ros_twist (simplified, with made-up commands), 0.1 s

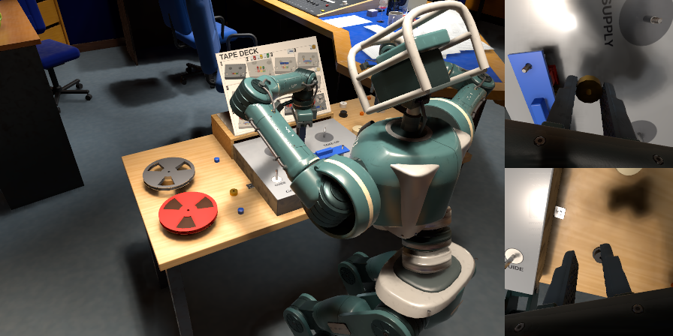R 349 -401 177, -1 0 -100, 26 -97 0, 26. L 415 -64 152, 0 0 -100, 81 -58 0, 27. Base. Camera -332 768 838, 62 -52 -59, -65 -76 -2

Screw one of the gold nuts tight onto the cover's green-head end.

right_twist: {linear: {x: 0.000, y: 0.000, z: 0.000}, angular: {x: 0.00, y: 0.00, z: 0.00}}
right_gripper: {position: 0.026}
left_twist: {linear: {x: -0.148, y: -0.156, z: 0.042}, angular: {x: 0.00, y: 0.00, z: 0.00}}
left_gripper: {position: 0.000}
cmd_vel: {linear: {x: 0.000, y: 0.000}, angular: {z: 0.00}}
